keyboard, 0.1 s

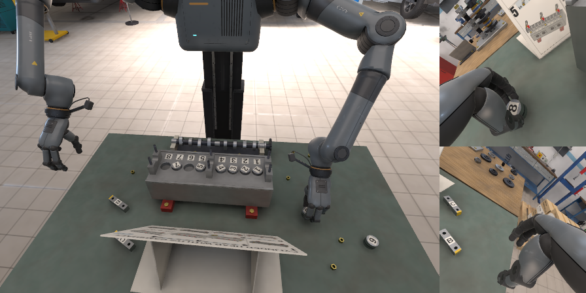R -500 519 492, 1 100 -1, -26 0 -97, 61, tips 16 8 124, 27 85 125, 6 85 125, -13 40 66. L 289 680 389, 0 100 0, 9 0 100, 28, tips 17 -25 123, 26 -69 124, 6 -69 124, -13 -40 61. Base. Camera 704, -1 69 72, 100 2 0

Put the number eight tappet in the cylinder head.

L> a1 r19 x15 thumb -1 2 1 ring 0 -1 -2
